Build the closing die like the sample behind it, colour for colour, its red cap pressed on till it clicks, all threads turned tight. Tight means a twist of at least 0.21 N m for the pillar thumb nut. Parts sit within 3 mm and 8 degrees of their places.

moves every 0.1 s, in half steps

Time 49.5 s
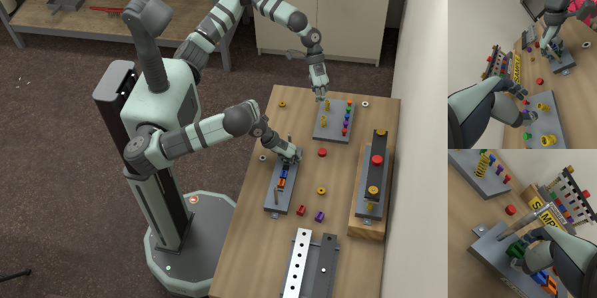C552 R517857509501600503596500472028t513520604i519560605m505562605r491534555e480760473 L546825555500600500476500597035t512485604i520437605m505437605r492466555e488757619

Rt499491501
Rt500493501i500503500m500501501 L497500489500496500500
Rt500495500m500501501 L491504473499488502500
R498488499500498500500t500497500 L485510447498482504500
R496468498m500502501 L479516419498478504500
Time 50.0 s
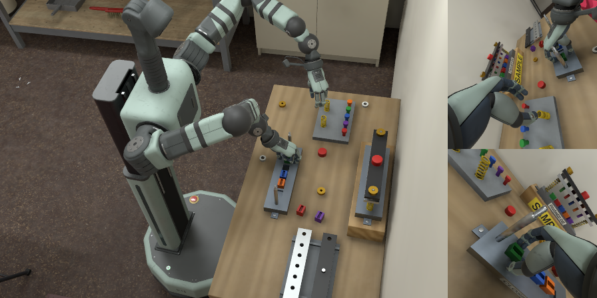C552 R517855509501600503596500473039t513512605i520564605m505563606r491534555e480759473 L544827547498600499466500594035t512485604i520437605m505437605r492466555e489757617

R500448482500490500500t500502500i500499500m500501500 L475520401497476505500
R503438454500476500500 L473520396497476505500
R505438433500468500500t500503500 L474520394498478504500
R507448416500466500500 L474522394498478504500e543502430
R508458407500468500500 L472522398496478503500
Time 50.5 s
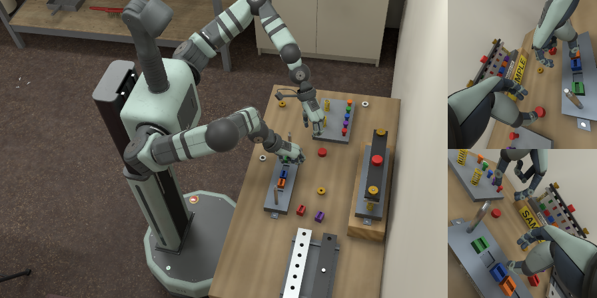C552 R519840493500600502600500497036t513515605i520563605m505564606r491534555e473747451 L537833518494600496446500584035t512485604i520437605m505437605r492466555e500756601

R508466403500468500500 L473524400496480503500
R508470403497468501500e436508379 L475522401496480503500
R507474400497468501500 L474522399496480503500
R507476400498468499500 L472524398496480503500
R509476401500468500500 L473524400496478503500
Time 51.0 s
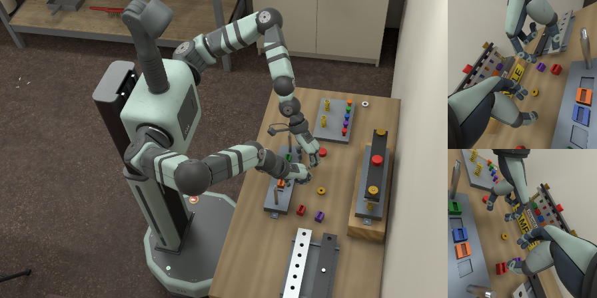C552 R522832467500600502596500527036t513515605i520563605m505564606r491534555e455748420 L531840490492599493431500572035t512485604i520437605m505437605r492466555e508757575

R509480401500468500500 L474526403496478503500
R509482401498468499500 L475526404496478503500e501532394
R508482403498466499500 L474528406495478504500
R508482405498466499500 L475528408494476503500
R508486412498466499500 L480526426495478502500
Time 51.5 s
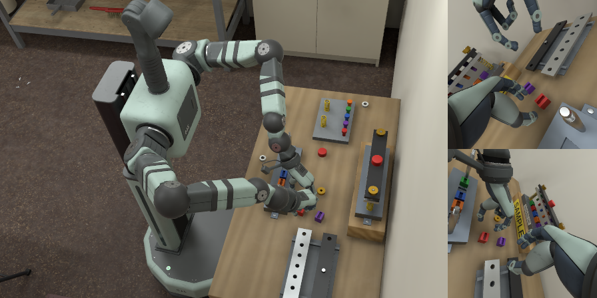C552 R525827439500600501583499555036t513515605i520563605m505564606r491534555e442752408 L524848464491599487417500555035t512485604i520437605m505437605r492466555e506764546

R506488422498466499500 L487522455497482501500
R504490444497472501500 L493514478497488501500
R503494472497480501500
R501496494500488500500
R498498499500494500500
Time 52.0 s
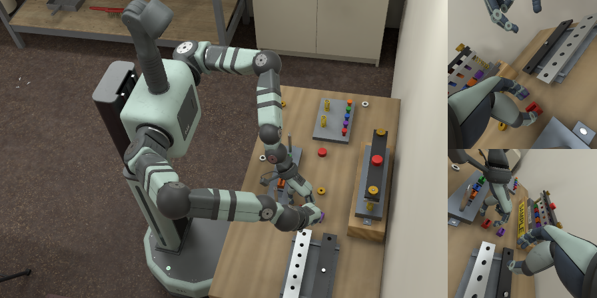C552 R526826428500600500570500571036t513515605i520563605m505564606r491534555e443753408 L523851459491598485413500549035t512485604i520437605m505437605r492466555e504768538

R497498501
hold
hold
hold
hold
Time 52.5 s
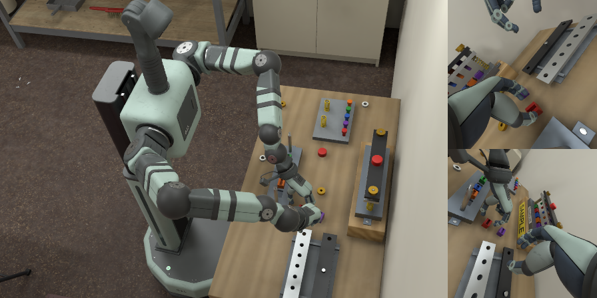C552 R526826428500600500570500571036t513515605i520563605m505564606r491534555e443753408 L523851459491598485413500549035t512485604i520437605m505437605r492466555e504768538

hold
R498498504 L498498504
R499498506 L499498506
hold
hold
R498498504
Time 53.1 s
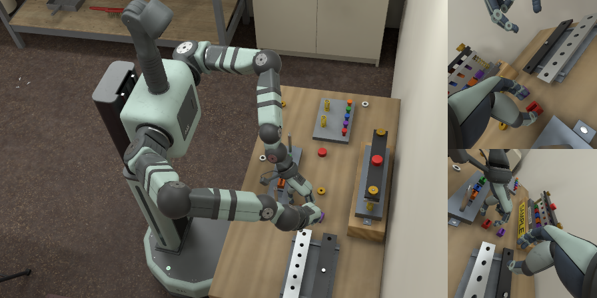C552 R526826428500600500570500571036t513515605i520563605m505564606r491534555e444753408 L523850459491598485413500549035t512485604i520437605m505437605r492466555e504768538

hold
L500504504
L505522507500498500500
L509536509500496500500
L503538506
L500532504
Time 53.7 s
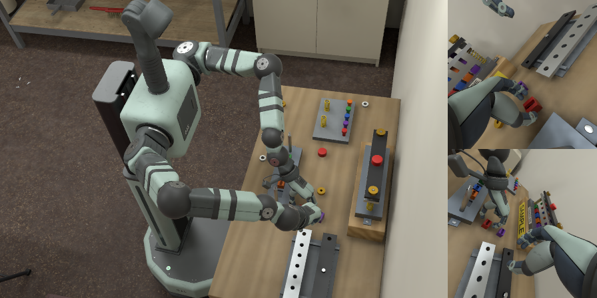C552 R526826428500600500570500571036t513515605i520563605m505564606r491534555e444753408 L525857460491598485412499548035t512485604i520437605m505437605r492466555e505772537

L499516502
hold
L498498504
hold
hold
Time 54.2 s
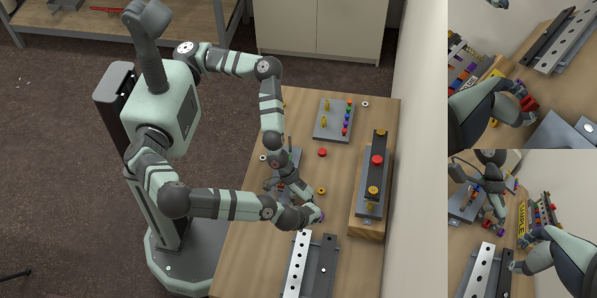C552 R526826428500600500570500571036t513515605i520563605m505564606r491534555e444753408 L525860460491598485412500548035t512485604i520437605m505437605r492466555e505774537

hold
Lt500496500i500504500m500503500
Lt500495500i500505500m500504500
Li500505500m500504500
Lt500496500i500505500m500504500
Lt500497500i500505500m500504500
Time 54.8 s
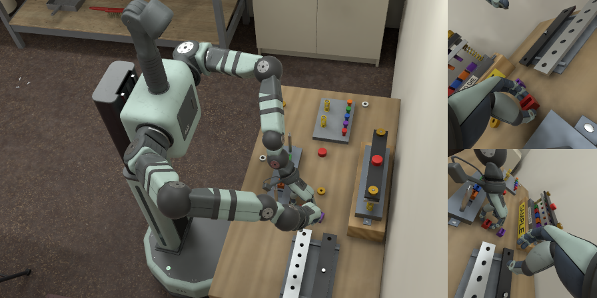C552 R526826428500600500570500571036t513515605i520563605m505564606r491534555e444753408 L525859460491598485412500548025t513480604i520443605m505442605r492466555e505774537

Lt500497500m500504500
Lt500497500m501504500
Lt500499500m501500500
Lt500494499i499504499m500502499r500500499
Lt501489497i499506498m499504498r500500497
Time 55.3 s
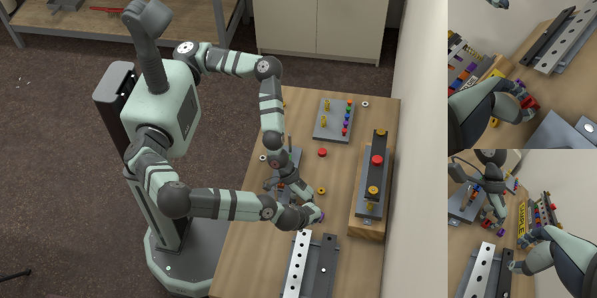C552 R526826428500600500570500571036t513515605i520563605m505564606r491534555e444753408 L525859460491598485412500548020t513478604i520446605m506444605r492466555e505774537

Lt501487496i499507498m499506498
Lt501487496i499508498m500506498
L497486505t501488497m500506498r500500498
L494466511500498500500r500500498
L491452531500494500500r500500498
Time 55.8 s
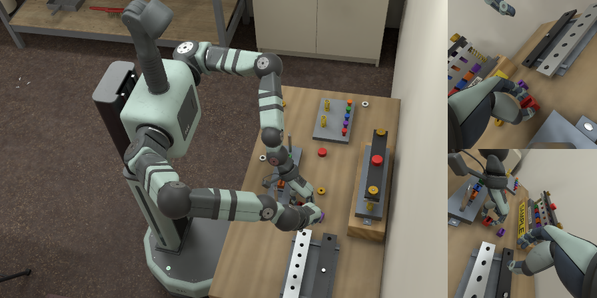C552 R526826428500600500570500571036t513515605i520563605m505564606r491534555e444753408 L524855462492598485412500547017t512476604i520447605m505446605r492466551e505771538

L484446557500490500500
L478448577500488500500t501489497i499506498m500504499r500499498e513460558
L477456587500488500500t501490497
L475466591500488500500t501491498i500505499r500499498
L473474592500488500500m500504499r500499498
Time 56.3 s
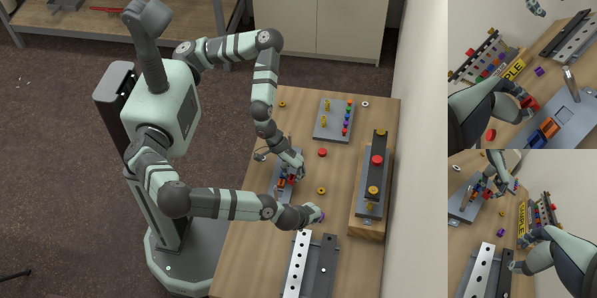C552 R526826428500600500570500571036t513515605i520563605m505564606r491534555e444753408 L519843484494598484407500537018t512477604i520447605m505446605r492465548e507760553

L473486592502488501500
L474500590502488501500t501492498m500503499r500499499
L480514569500490500500t501493499i499504499
L490524542500492500500t501494499
L494520520i499503499m500502499
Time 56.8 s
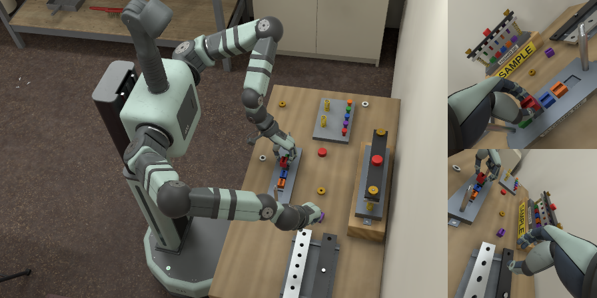C552 R526826428500600500570500571036t513515605i520563605m505564606r491534555e444753408 L514846501495598483404500528018t513477604i520447606m505446605r491464547e508757564

L496510507t500495499r500500501
hold
Lr500501502
hold
hold
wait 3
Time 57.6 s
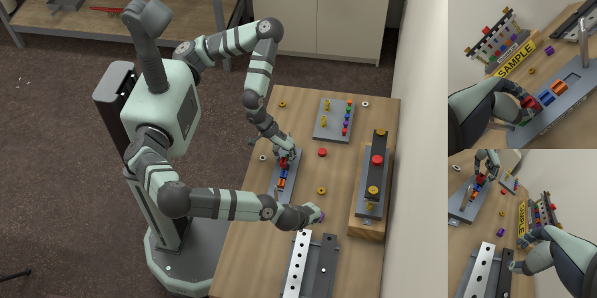C552 R526826428500600500570500571036t513515605i520563605m505564606r491534555e444753408 L514847501495599484404500528019t512477604i520447605m505445605r492465549e508757564

L497498501
hold
hold
L499500502500498500500
L502502501503496504500
L502502501506496505500
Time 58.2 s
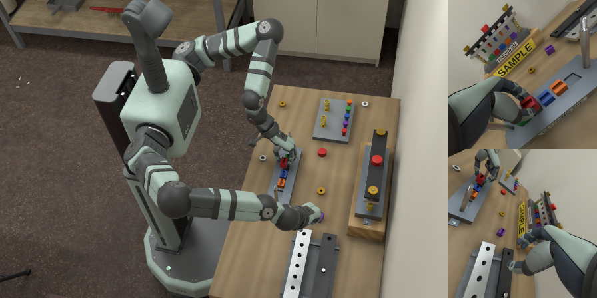C552 R526826428500600500570500571036t513515605i520563605m505564606r491534555e444753408 L514847501494599485403498526019t512477604i520447605m505445605r492465549e508757563

L504502502506496505500
L504504502506494505500
L504504502508494506500
L504504502508496506500e502510492
L504512502511498506500
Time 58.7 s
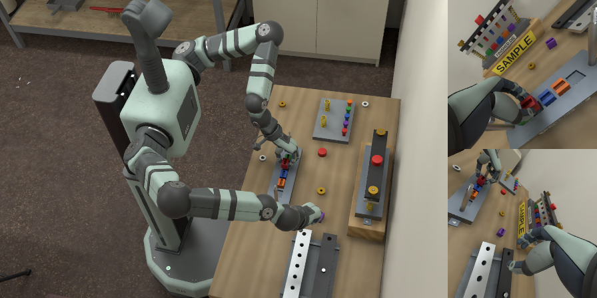C552 R526826428500600500570500571036t513515605i520563605m505564606r491534555e444753408 L515848501488599492403490521019t512477604i520447605m505445605r492465549e508758560

L501522503514498507500
L499518502
L499512502504500502500t501494498
L499508502
hold
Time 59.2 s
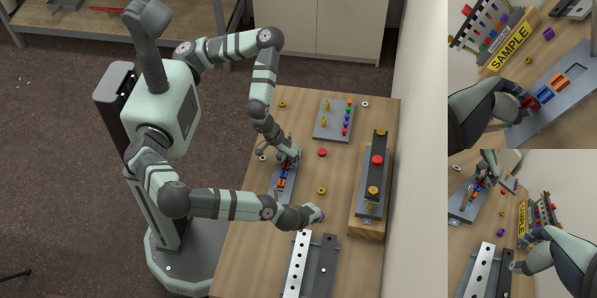C552 R526826428500600500570500571036t513515605i520563605m505564606r491534555e444753408 L515853501485599498403486520018t512477604i520447605m505445605r492465549e508760556

L498502499t501492498
L500502496498500499500t501490498i499505498m500504499r500499499
L502500496496500498500t502489497i499506498
L501500498493500496500i499507498m500505498r500499498
L499502502486500493500
